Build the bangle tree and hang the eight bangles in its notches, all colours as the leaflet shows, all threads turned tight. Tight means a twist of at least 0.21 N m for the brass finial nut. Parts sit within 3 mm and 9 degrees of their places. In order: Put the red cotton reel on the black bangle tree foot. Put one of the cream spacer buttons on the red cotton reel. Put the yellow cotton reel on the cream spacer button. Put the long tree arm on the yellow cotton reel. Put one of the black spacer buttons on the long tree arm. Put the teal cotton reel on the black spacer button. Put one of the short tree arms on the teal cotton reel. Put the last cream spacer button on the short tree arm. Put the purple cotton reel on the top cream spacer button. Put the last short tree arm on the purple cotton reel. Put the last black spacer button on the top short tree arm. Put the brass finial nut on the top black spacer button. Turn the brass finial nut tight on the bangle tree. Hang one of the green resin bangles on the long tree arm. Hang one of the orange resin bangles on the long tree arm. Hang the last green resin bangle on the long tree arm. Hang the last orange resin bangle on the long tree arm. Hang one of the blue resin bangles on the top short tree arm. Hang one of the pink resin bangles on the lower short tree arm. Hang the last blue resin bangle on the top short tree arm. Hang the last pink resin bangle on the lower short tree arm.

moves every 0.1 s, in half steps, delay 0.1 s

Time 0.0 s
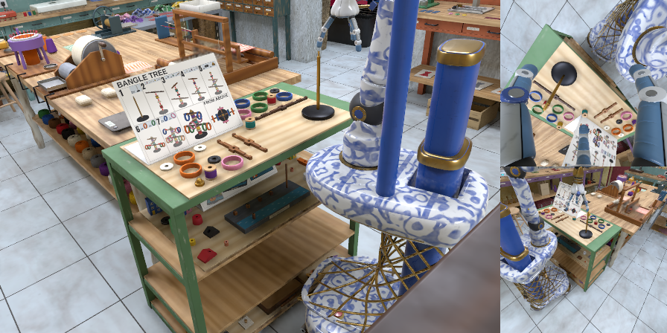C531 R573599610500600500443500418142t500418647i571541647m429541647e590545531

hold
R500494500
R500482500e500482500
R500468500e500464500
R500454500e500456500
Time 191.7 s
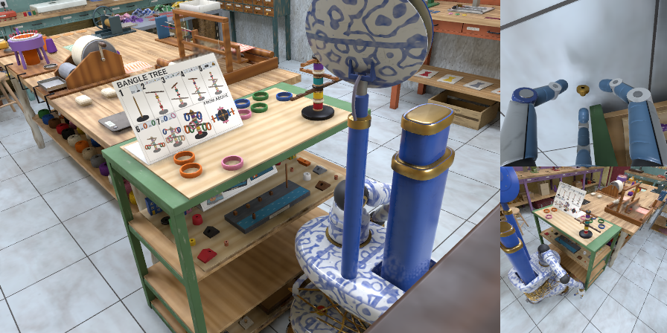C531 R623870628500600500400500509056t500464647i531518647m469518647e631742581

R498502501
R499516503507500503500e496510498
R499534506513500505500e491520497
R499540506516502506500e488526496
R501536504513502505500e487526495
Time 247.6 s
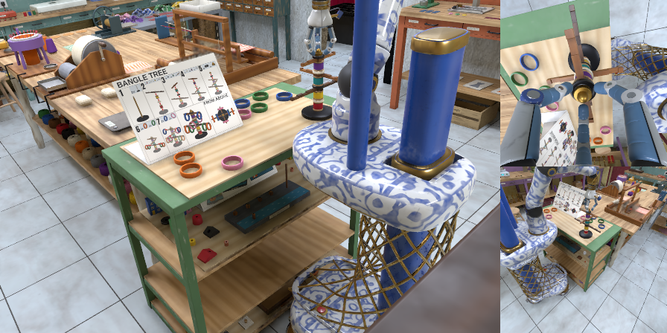C531 R556612636500600500500500400037t500473647i523513647m477513647e602537570

Rt500506500i495497500m505497500
Rt500506500i495497500m504497500
Rt500501500i495497500m500499500
Rt500502499i499499499m502498499
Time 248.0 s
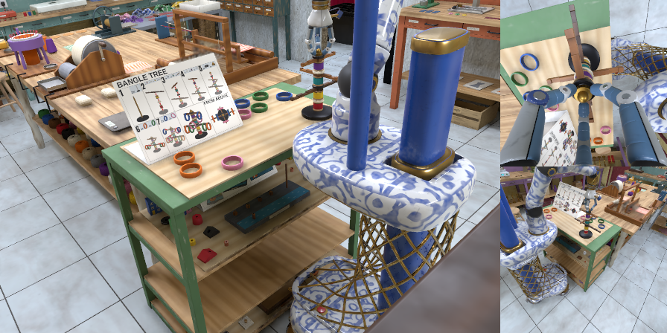C531 R556612636500600500500500400026t500479648i517510647m481511647e602537570

Rt500509496i491495495m510494495
Rt500515493i485492491m517490491
Rt500515493m517490491
R500500500500508500500t500514494i486491492
R500504500500544500500t500507497i492495496m509494496
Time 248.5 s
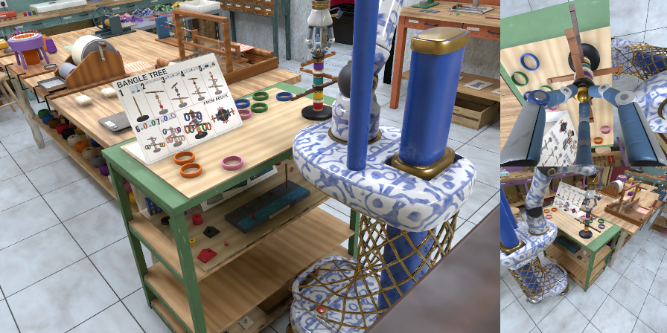C531 R556611636500600500500500400016t500484645i513508645m486510645e602537570

R500506500498584499500i491494495m510493495
R499506502498604499500t500507497i490494495m511492494
R501506503498606499500t500508497i489493494m512492494
R501506503497608501500t500509496i487493493m513491493
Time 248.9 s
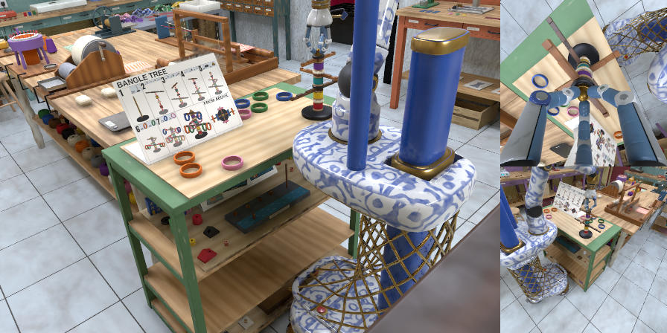C531 R556611636500600500451500413015t500485645i513508645m486510645e595532567

R502506501497608501500t500509496i486492493m514490492
R502508501498608499500t500510495i485491491m515489491
R502508501498606499500e473492493
R502508501498608499500t500511495i484490490m517488490e479494495
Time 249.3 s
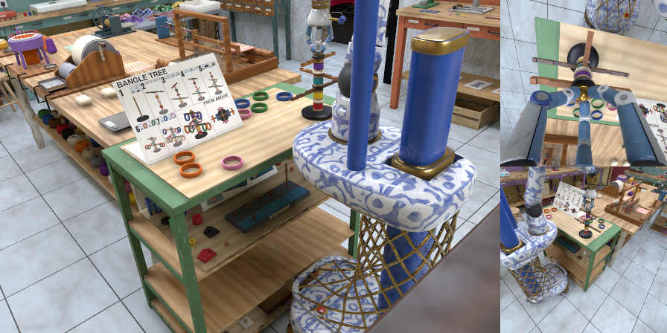C531 R555611636500600500403500474015t500486645i513508645m486510645e586528563

R504508501497608501500t500512494i483489489m518488489e478496497
R502508501497608501500t500513493i482489488m518487488e480496497
R502508501497608501500e484496499
R502508501498606499500
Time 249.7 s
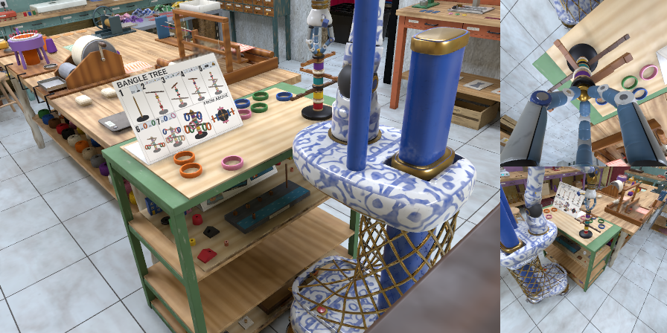C531 R555611636499600501414499551015t500486645i513508645m486511645e581527562

R502508501498606499500
R504508501497608501500
R504508499497608501500
R503508499497608501500
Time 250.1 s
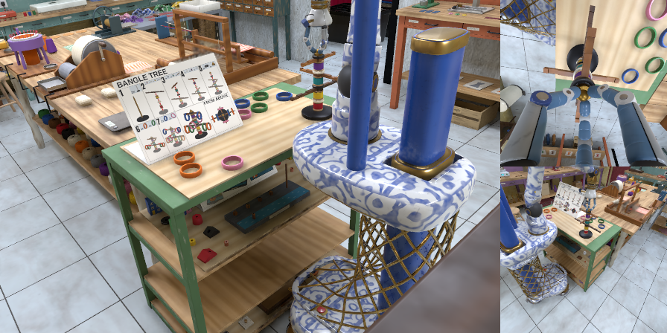C531 R555611636500600501476499597015t500486645i513508645m487511645e577526561

R503508499497608501500
R503508499497606501500e497502501
R503508499497608501500e497502501
R503508499498608499500e494500500
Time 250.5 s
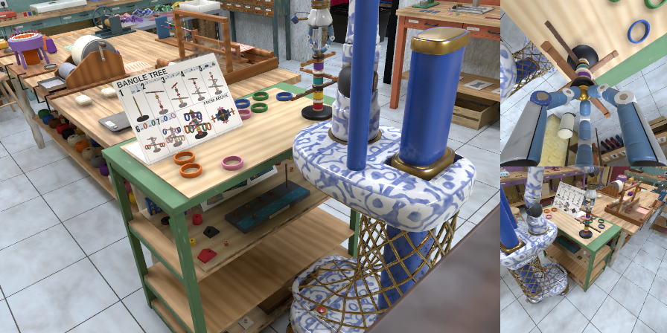C531 R556611636500600500552500585015t500486645i514507645m487511645e575526560

R501510498498608499500e494498500
R501510498497606501500
R500510500497600501500
R500510500498564499500
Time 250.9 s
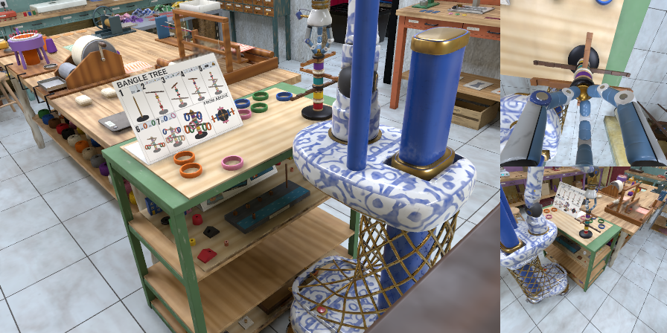C531 R556611636499600500597500522015t500485645i514507645m487510645e574526560

hold
hold
hold
R500508500500546500500
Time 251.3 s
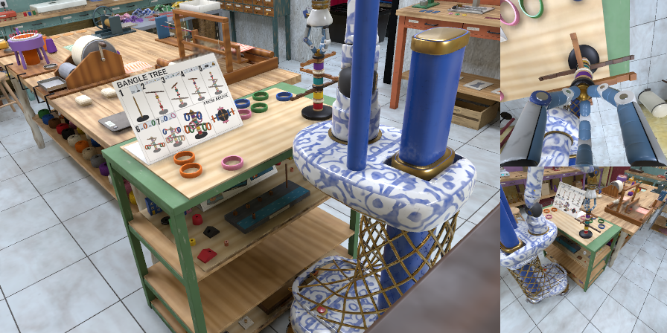C531 R556611636500600500600500495015t500485645i514507645m487510645e573526560

R500510500498582499500
R500510500497562501500
hold
R499508502500506500500
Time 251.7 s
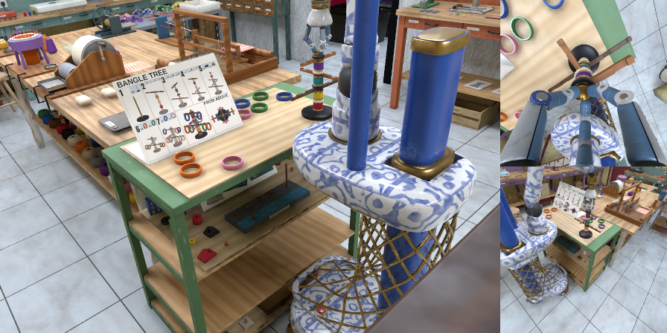C531 R556611636500600500591501458015t500485645i514506645m488511645e572526560

hold
hold
R499510502498546499500
R499510502498584499500
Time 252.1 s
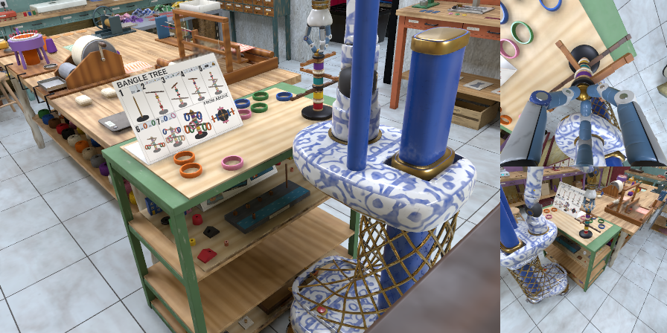C531 R556611636500600501590501456015t500485645i514506645m488511645e572525560

R501510503498562499500
R502510501498524499500
hold
hold
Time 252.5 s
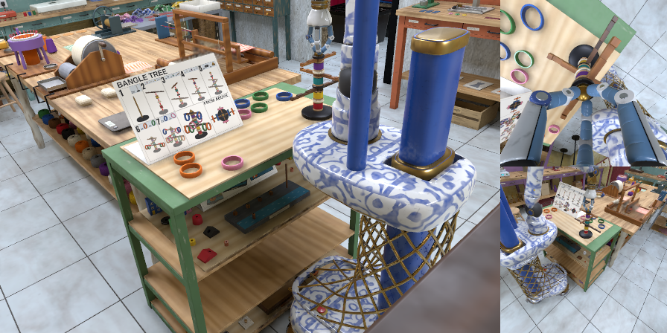C531 R556611636500600501566500425016t500486645i515505645m489513645e571525560

Rt500513494i480492489m516487489
Rt500507496i486495493m510490493
R502510501499500502500t500496500i498502499m499497499
R502510501499494502500t500489502i507508501m490502501
R500508500500462500500t500487503i509509502m488503502
R500508500501428498500t500487504i511509503m487503503
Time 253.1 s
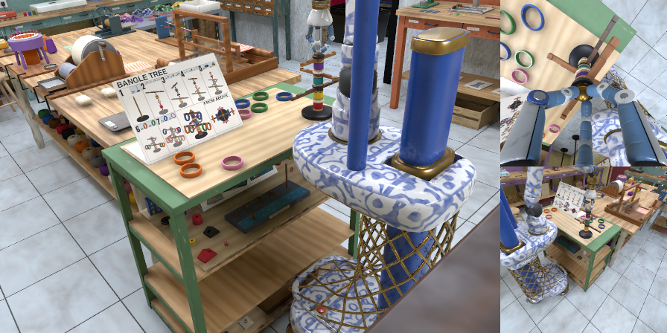C531 R556611636499600501567501426018t500483644i515507644m487513644e571525559

R500504500501412498500t500492501i505503501m493500501e511502504
R500500500500408500500t500499500i501500500m498499500
R500498500500408500500t500502500m501499500
R499500502502414501500t500503500
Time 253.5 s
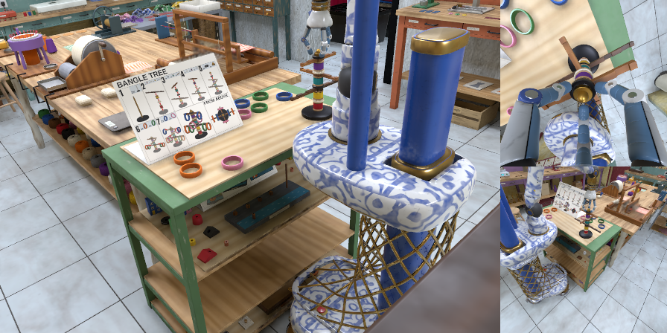C531 R556612636500600500597500478041t500470647i524514647m475514647e573526560

R500500500502446501500
R500500500500480500500
R500500500
hold
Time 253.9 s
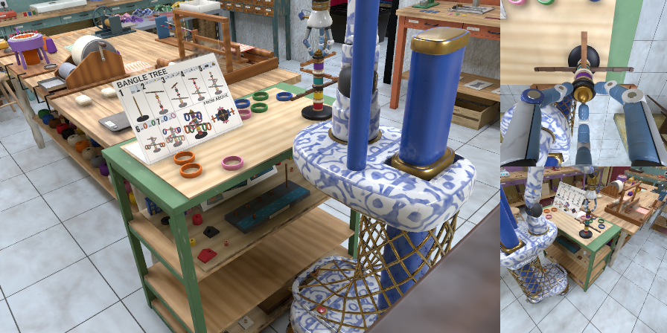C531 R556612636500600500598500519038t500473647i524513646m477514647e573526560

hold
hold
R500498500
R500496500
hold
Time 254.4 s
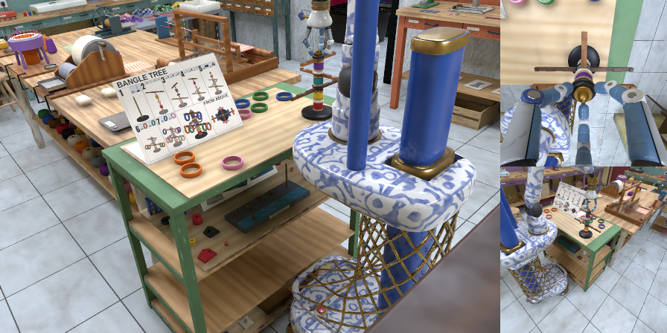C531 R556612636500600500598500519038t500473647i524513646m477514647e573526560

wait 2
Rt500506500i496498500m505497500
hold
Rt500506500i496498500m505497500
Rt500506500i496498500m505497500
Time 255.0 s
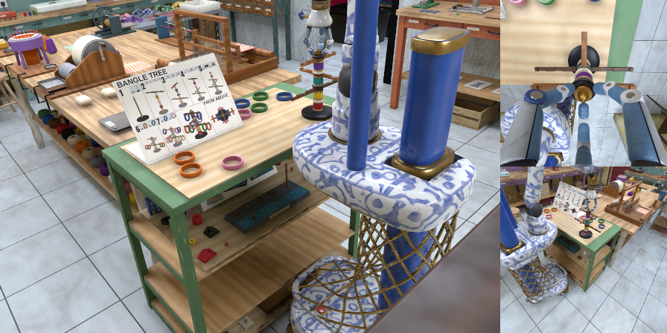C531 R556611636500600500598500519031t500478647i521512647m480512647e573526560

Rt500501499i496498500m505497500
Rt500500499i496498500m501499499
Rt500503499i499500500m502498499
Rt500512496i490494495m513493494
Rt500519492i481489489m522488488
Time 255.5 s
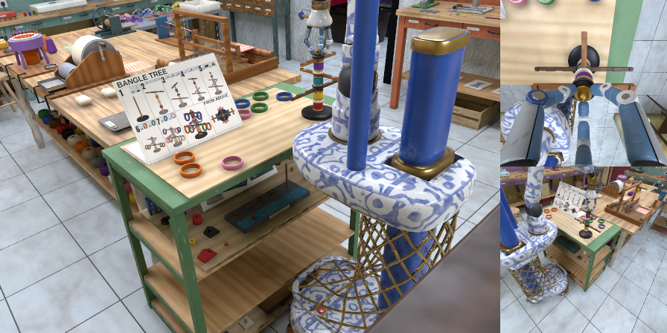C531 R556611636500600500598500519025t500479647i518510647m482510647e573526560

Rt500519491i480488488m523487487
R502504501m522487486
R499510502t500512494i485491491m517490490
R499514502i484490490m518490489
R499516502t500513493i483490489m519489488
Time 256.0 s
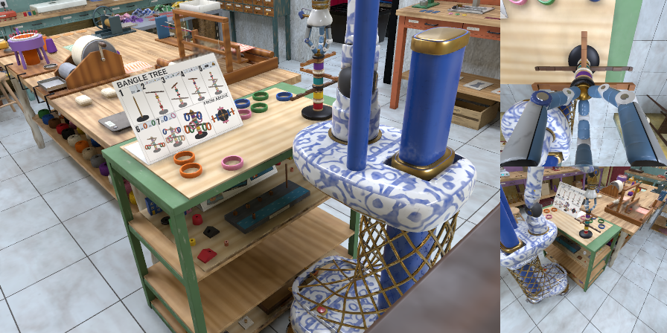C531 R556611636500600500598500519015t500486645i514508645m487508645e573526560

R499516502500510500500t500514492i482489488m520488487
R499516502500530500500t500515492i481489488
R499516502498544499500t500516492i480488487m521487486
R499516504498550499500t500517491i478488486m521486485
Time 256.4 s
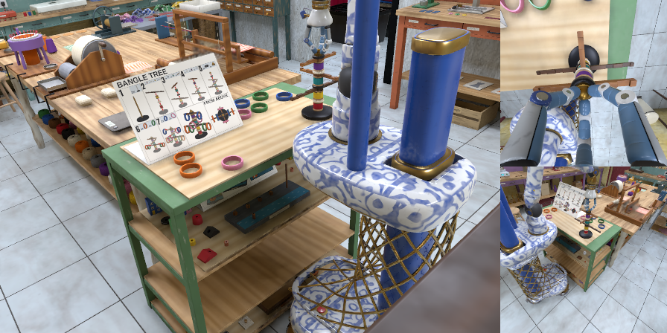C531 R556611636500600501600500505015t500486645i516507645m488509645e573526560

R499516504498552499500i476488485m521485484
R501516504500552500500t500518490i475488484m522484483
R501516504498550499500
R501516504497550501500t500520489i474487483m523484482
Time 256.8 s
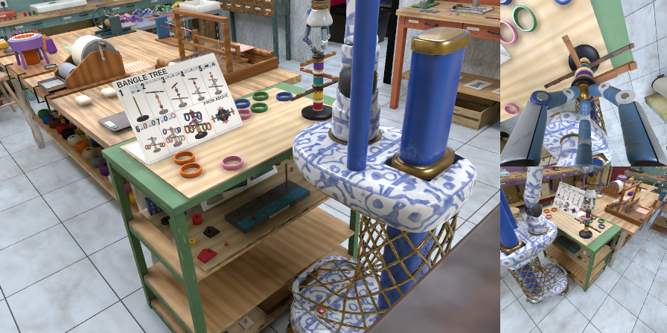C531 R556611635500600501595501469015t500486645i516507645m489509645e572525559

R502516505497542501500
hold
hold
hold
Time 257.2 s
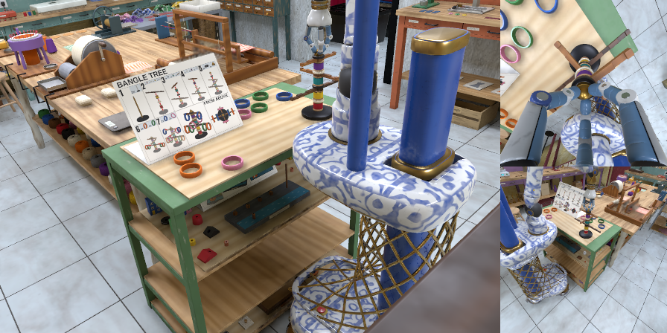C531 R555611635500600501586501450015t500486645i517507645m490510645e571525559

R502512505t500517490i475489485m519485484
R502508505t500506496i487495493m507492493
R504506506t500492500i501503500m492501500
R504504506500496500500t500488502i506507502m487504502
R502502505500458500500t500486503i507508503m485505503e511500506
R499502502501416498500t500489502m487506503
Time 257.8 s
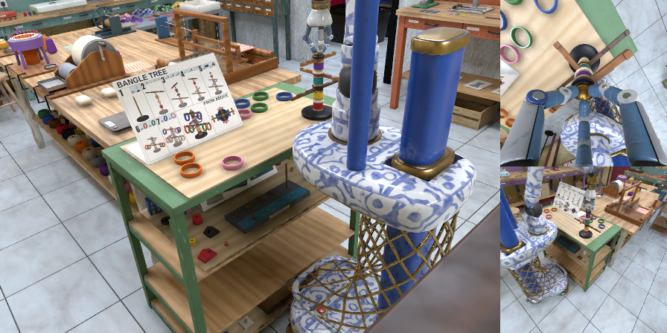C531 R556611636500600500587501451023t500480645i518509645m485510644e571526559

R500500500503396499500t500497500i503502500m496502501
R500502500502392501500t500501500i501500500m501500500
R500502500500390500500t500503500
R500502500500392500500
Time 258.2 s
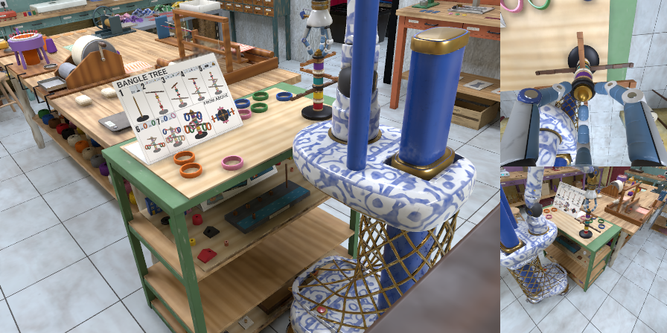C531 R556611636500600501598500520041t500471647i524514647m475514647e573526560

R500500500502390501500e514502503
R500500500502398501500
R500500500500436500500
hold
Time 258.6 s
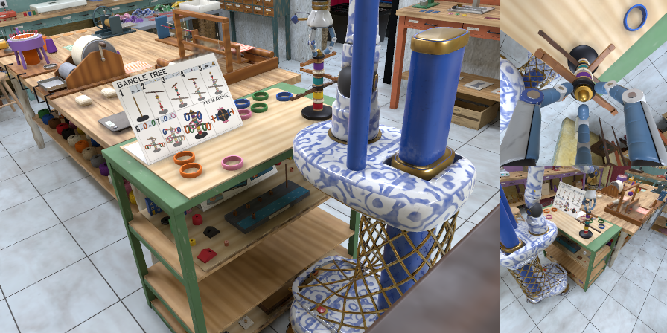C531 R556612636499600500554500584039t500473647i524514647m476514647e575526561

hold
hold
Rt500505500i495497500m504498500
hold
Rt500505500i495497500m504498500
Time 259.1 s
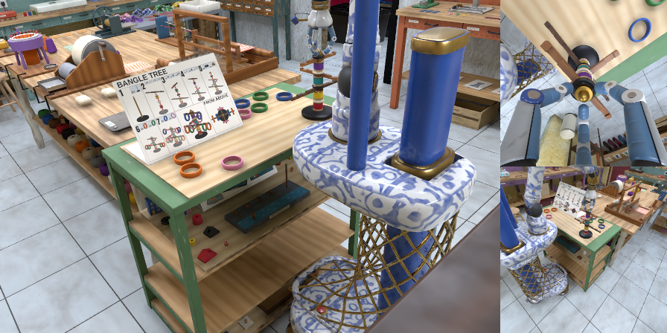C531 R556612636499600500546500589036t500474647i523513647m477513647e576526561

Rt500505500i495497500m504497500
Rt500505500i495497500m504497500
Rt500500499i499499500m505497500
Rt500503499i497498498m502499499
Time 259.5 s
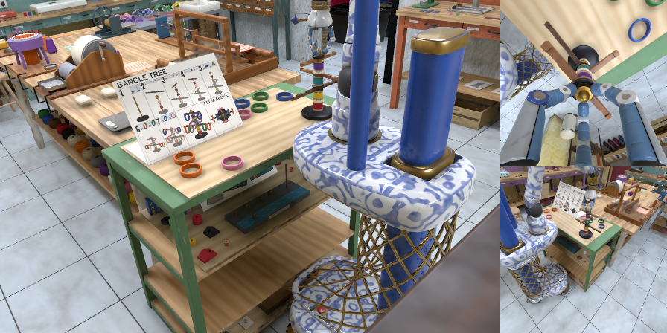C531 R556612636499600500546500589026t500480647i518510647m482510647e576526561

Rt500506497i492496496m506497497
R500504500t500506498i493496497m504498497
R500506500i494497498m504498498
R500510500t500504499i495497498
R502512501i494496498
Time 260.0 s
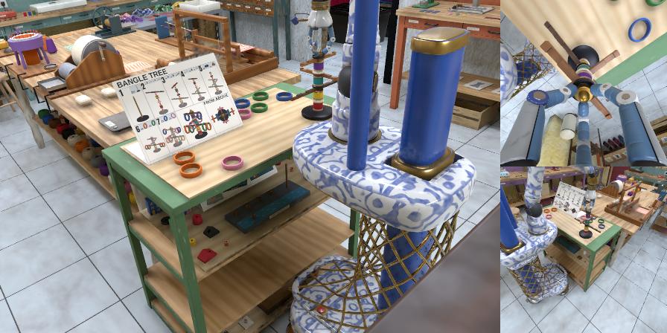C531 R556612636499600500546500589024t500480646i517510647m482510646e576526561

R502512501t500505498i494496497m505498498
Ri493496497
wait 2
Rt500507498i491494496m508496497
R499510502500502500500t500514494i482489491m516491492
R501510503500516500500t500522489i473484483m525486484
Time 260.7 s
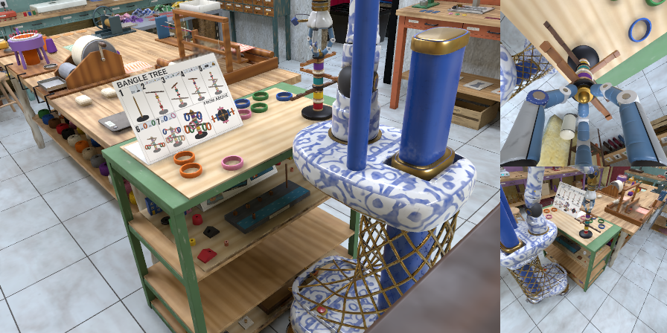C531 R556612636499600500546500589024t500480646i518510646m483510646e576526561

R501510503500534500500t500524487i471483480m527485482
R499510502498542499500t500523488
R499510502498542499500m524485484
R499510502500544500500i469486481
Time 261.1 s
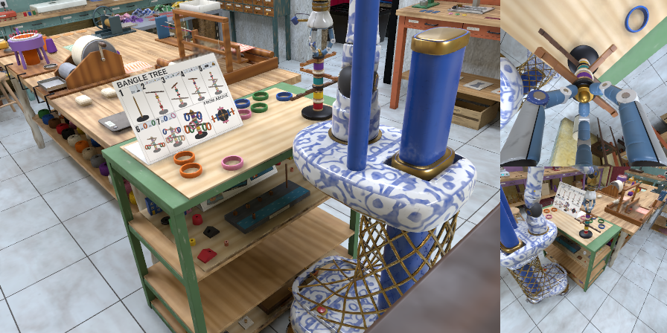C531 R556613636499600500562500578022t500481646i519508646m486510645e575526561

R499510502501544498500i468488481m523483484
R501510503498544499500i468490481m522480483
R501510503498544499500
R501510503498542499500i467494481m520477483
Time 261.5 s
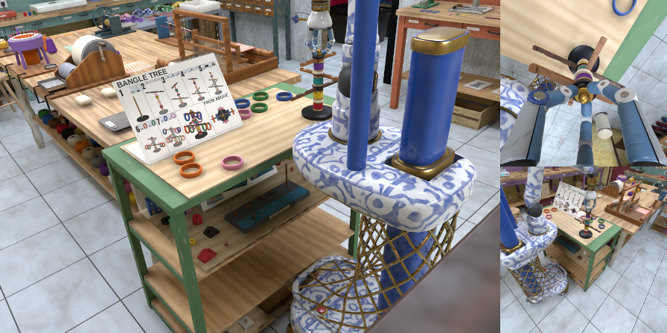C531 R555613636499600501583500555021t500482646i519503645m487514645e574526561

R502508501500540500500i466496481m519475483
R502508501500526500500i466498482m518473483
hold
Ri465499482m517471483
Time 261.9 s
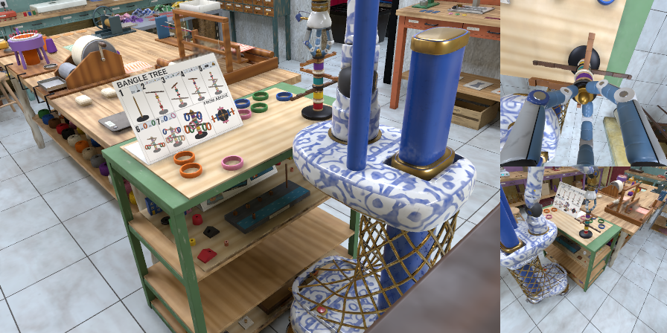C531 R555613636499600500595501532021t500482645i519502645m488515645e573526561

Rt501522488i464500481
R502508501500506500500t501522488i464501481m517470482
R502508501500520500500
R503508499498536499500
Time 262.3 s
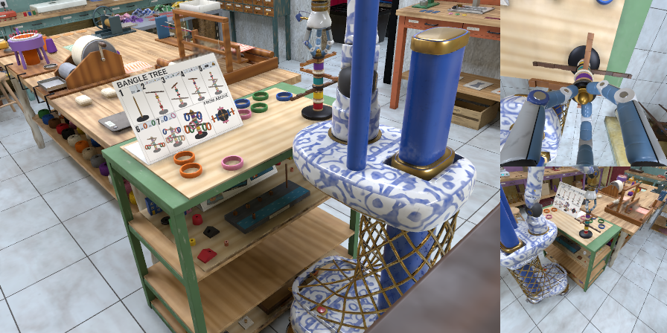C531 R555613636499600500595500531021t500482646i518503645m486513645e573526561

R503510499498542499500t501522488i465501481m519470481
R503508499500544500500t501522488m519470481
R503508499500544500500t501522488i466501482
R501510496500546500500t501523488m520470481e504502501
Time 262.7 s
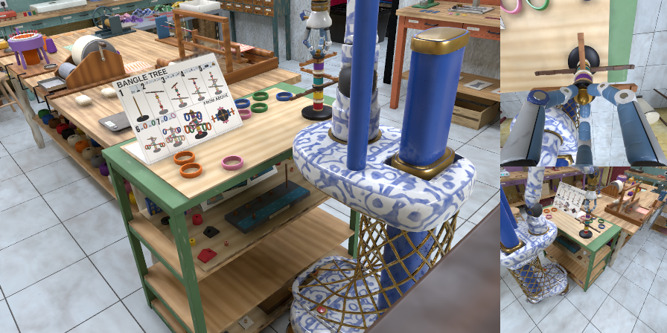C531 R556613637500600500600500504021t500482646i516506645m484512645e572526561

R501510496499544502500t501523488
R501508496499544502500t501522488
R499510496498544499500t501523488
R499510496498542499500
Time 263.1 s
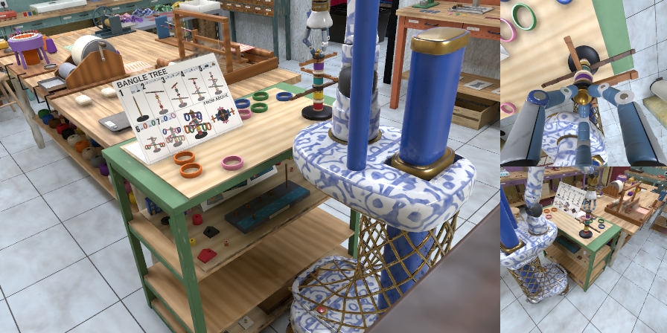C531 R556613637500600501596501473021t500481646i515507645m482510645e573526561

R499510496500528500500
hold
hold
R499504497t501518491i475495487m521480486
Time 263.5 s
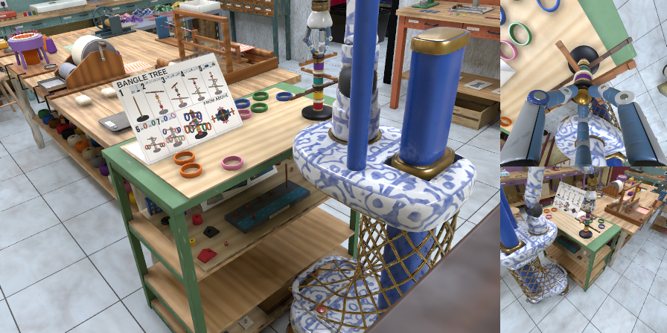C531 R556613637500600501589500455021t500482646i514508645m482509645e572526561

R499500497t500506498i492499497m507493497
R498496495t500499500i501500500m501500500
R499494497500494500500t500499500i501501500m499500500
R499496497500456500500t500499499i500502499m499500499
R499498497500418500500t500498499i500502499m498500499
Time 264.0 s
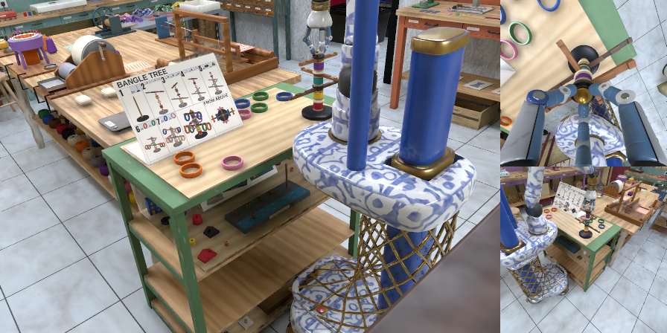C531 R556612636500600500590500457026t500479647i517508646m481511647e572526560

R501500498502398501500t500496500i505503500m496502500
R500500500502394501500t500495500i506503500
R500500500500394500500i506503501m498502501
R500500500501394498500i503502501e513502505
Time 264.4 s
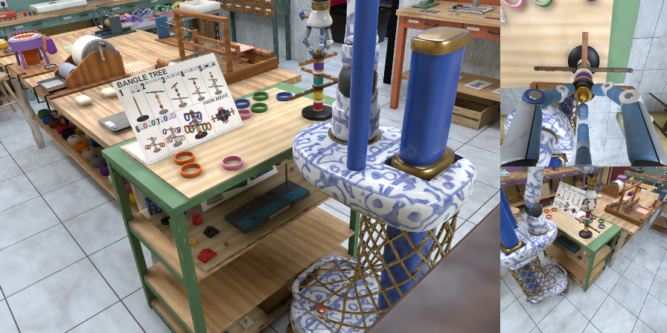C531 R556612636500600501597500524033t500475646i521512646m477512646e573526560

R500500500503394499500
R500500500502400501500
R500500500500438500500t500500501
hold
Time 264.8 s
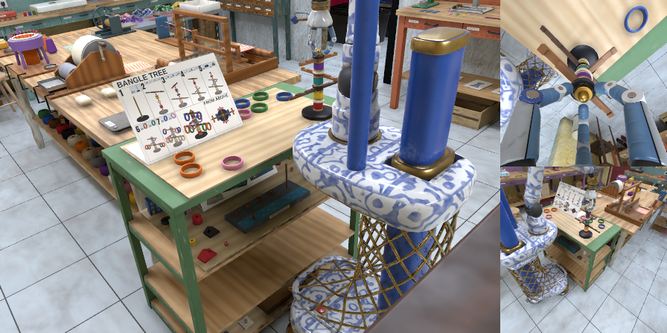C531 R556612636500600501552500586038t500473646i524514647m477513647e575526560

hold
R500500500500500500500
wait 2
Rt500504500i497498500m503499500
Rt500506500i495497500m505498500
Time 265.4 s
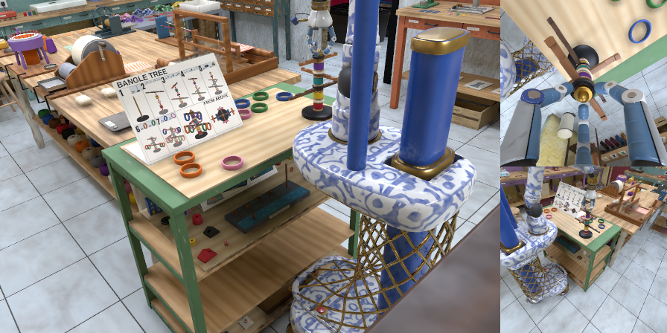C531 R556612636500600500543500590038t500473647i524514647m477513647e575526561

Rt500506500m505498500
Rt500506500i495497500m505497500
Rt500501500i495497500m505497500
Rt500500499i499499500m505497500
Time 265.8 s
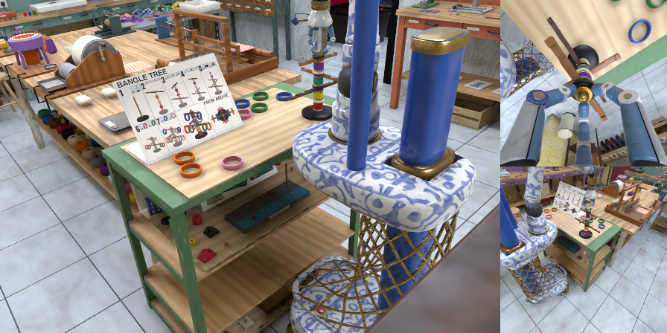C531 R556612636500600500543500590027t500479647i519511647m482511647e575526561

Rt500505498i496498498m503498498
Rt500508497i494497497m505497497
Rt500507498i495498498m503498498
R500504500t500505498m504498498
R502508501i496497498m504497498
R502510501
